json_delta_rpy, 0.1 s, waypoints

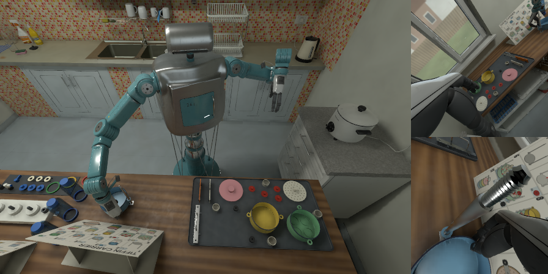R 400 -552 53, -31 -9 -94, 93 19 -33, 1, tips 15 37 125, 21 53 126, 5 53 125. L 319 340 401, 0 0 -100, -88 48 0, 96, tips 15 12 123, 21 -106 124, 4 -106 125. Base. Camera 897 -279 991, -62 26 -74, 39 92 0

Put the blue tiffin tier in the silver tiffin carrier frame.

{"right": {"position": {"x": 0.0, "y": -0.1, "z": -1.1}, "rotation": {"roll": 0.1, "pitch": 1.0, "yaw": 0.2}, "grip": 0.21, "thumb": {"thumb_x": -0.1, "thumb_y": -8.7, "thumb_z": -0.9}, "index": {"index_x": 0.0, "index_y": 11.4, "index_z": -1.4}, "middle": {"middle_x": 0.0, "middle_y": 11.3, "middle_z": -0.2}}, "left": {"position": {"x": 0.6, "y": -0.2, "z": -0.1}, "rotation": {"roll": 0.2, "pitch": -0.2, "yaw": 0.2}}, "base": {"forward": 0.3, "left": 0.1, "turn_left": 0.0}}
